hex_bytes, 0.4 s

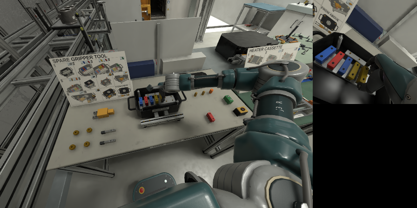R 31 498 447, -2 100 0, -21 0 98, 33, tips 15 13 124, 15 78 125, 6 45 63, -10 42 56, -22 42 51. Base. Head -17 52. Camera 1422, 0 79 61, 100 0 0

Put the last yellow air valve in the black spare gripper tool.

8027FC87D7FE80E81CD068008008008008008008008008007F58107FC800800800800800800800800
